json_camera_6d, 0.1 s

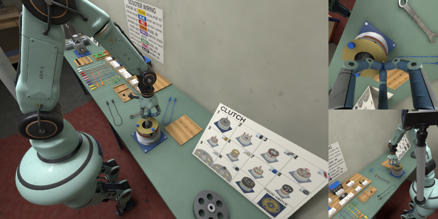R -74 31 800, 1 68 73, 71 -52 48, 8, tips 0 -12 132, 10 6 132, -11 6 132. Base. Camera 736, -2 -68 -73
{"arm": {"position": [-0.074, 0.031, 0.800], "rotation": [-0.708, -0.513, 0.485, 0.706, -0.521, 0.479], "gripper": 0.008, "thumb": [0.000, -0.012, 0.132], "index": [0.010, 0.006, 0.132], "middle": [-0.011, 0.006, 0.132]}, "base": [0.000, 0.000, 0.000]}

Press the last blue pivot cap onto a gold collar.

{"arm": {"position": [-0.074, 0.033, 0.802], "rotation": [-0.709, -0.513, 0.485, 0.706, -0.521, 0.480], "gripper": 0.000, "thumb": [0.000, -0.009, 0.130], "index": [0.005, 0.003, 0.129], "middle": [-0.006, 0.003, 0.129]}, "base": [0.000, 0.000, 0.000]}
